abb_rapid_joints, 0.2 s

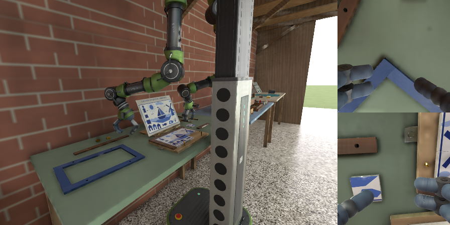R joints -51 -20 95 -25 -106 -43, 223 -115 62, -2 1 -100, -5 100 1, 48, tips 0 -33 130, 12 33 131, -12 32 131. L joints 28 -5 85 2 -114 3, 340 355 72, 10 5 -99, -85 -51 -11, 48, tips 0 33 129, 12 -32 131, -12 -32 130. Torso joints 834. Base. Camera -388 800 358, 65 -73 -21, -75 -66 -3
T_ROB_R: MoveAbsJ [-50.5,-20.3,95.4,-25.5,-105.6,-42.7], vmax, fine, tool0;
T_ROB_R: g_MoveTo 48.2;
T_ROB_R: Set_thumb [0.0,-32.7,129.7];
T_ROB_R: Set_index [11.5,32.7,131.0];
T_ROB_R: Set_middle [-11.5,32.3,130.9];
T_ROB_L: MoveAbsJ [28.2,-4.6,84.6,2.0,-113.5,2.7], vmax, fine, tool0;
T_ROB_L: g_MoveTo 48.1;
T_ROB_L: Set_thumb [0.0,33.2,129.3];
T_ROB_L: Set_index [11.5,-32.3,131.1];
T_ROB_L: Set_middle [-11.5,-31.7,130.4];
Set_torso [833.6];
Set_base [0.0,0.0,0.0];

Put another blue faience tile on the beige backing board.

T_ROB_R: MoveAbsJ [-38.8,-21.8,95.1,-31.2,-98.9,-51.2], vmax, fine, tool0;
T_ROB_R: g_MoveTo 48.0;
T_ROB_R: Set_thumb [0.0,-32.3,129.3];
T_ROB_R: Set_index [11.5,32.9,131.4];
T_ROB_R: Set_middle [-11.5,32.1,130.9];
T_ROB_L: MoveAbsJ [28.2,-4.6,84.5,2.0,-113.5,2.7], vmax, fine, tool0;
T_ROB_L: g_MoveTo 48.0;
T_ROB_L: Set_thumb [0.0,32.5,129.6];
T_ROB_L: Set_index [11.5,-32.9,131.6];
T_ROB_L: Set_middle [-11.5,-31.8,130.3];
Set_base [0.0,0.1,0.0];
